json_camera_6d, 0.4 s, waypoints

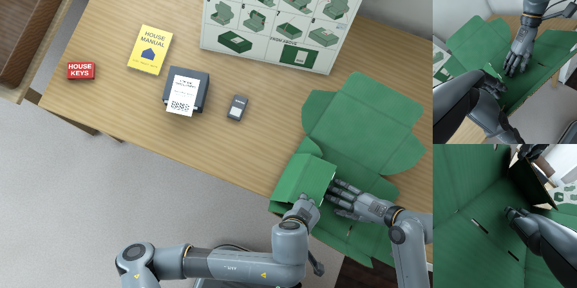R 418 197 1108, 5 15 99, -84 -53 13, 30, tips 58 103 74, 34 145 93, 6 154 100, -22 144 97. L 216 211 972, -7 37 92, -63 70 -33, 88, tips 17 13 122, 28 -95 127, 6 -88 125, -18 -108 121. Base. Camera 1888, 0 -16 -99
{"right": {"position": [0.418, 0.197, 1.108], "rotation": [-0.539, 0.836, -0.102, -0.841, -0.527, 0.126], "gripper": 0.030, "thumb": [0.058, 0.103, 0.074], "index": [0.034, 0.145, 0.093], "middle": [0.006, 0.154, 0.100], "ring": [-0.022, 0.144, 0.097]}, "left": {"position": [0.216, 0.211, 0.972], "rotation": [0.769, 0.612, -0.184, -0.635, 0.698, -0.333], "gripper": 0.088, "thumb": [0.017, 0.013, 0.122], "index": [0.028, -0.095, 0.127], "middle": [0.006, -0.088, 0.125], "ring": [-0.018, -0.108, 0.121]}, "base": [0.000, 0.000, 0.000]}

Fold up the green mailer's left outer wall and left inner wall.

{"right": {"position": [0.420, 0.209, 1.126], "rotation": [-0.496, 0.857, -0.136, -0.860, -0.464, 0.213], "gripper": 0.010, "thumb": [0.058, 0.103, 0.074], "index": [0.032, 0.139, 0.101], "middle": [0.005, 0.125, 0.123], "ring": [-0.022, 0.144, 0.097]}, "left": {"position": [0.268, 0.227, 1.005], "rotation": [0.899, 0.425, -0.110, -0.424, 0.775, -0.469], "gripper": 0.096, "thumb": [0.017, 0.013, 0.122], "index": [0.030, -0.115, 0.120], "middle": [0.006, -0.134, 0.114], "ring": [-0.018, -0.108, 0.121]}, "base": [0.000, 0.000, -0.002]}
